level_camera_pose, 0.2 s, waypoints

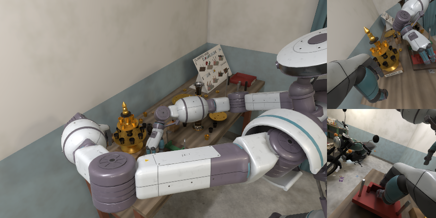R -92 906 864, 8 95 -30, -58 -20 -79, 2, tips 28 51 151, 29 75 156, 6 73 156. L -343 780 858, 0 100 0, -20 0 -98, 43, tips 21 -26 153, 30 -89 155, 5 -90 155. Base. Camera 983, -4 56 83, 100 7 0
R477727466508595470442480421002t500500500i500500500m500500500 L414695464500600500480500402043t500500500i500500500m500500500 B500500500

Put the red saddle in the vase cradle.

R477728466508595470441480422000t502523489i500479493m500492497
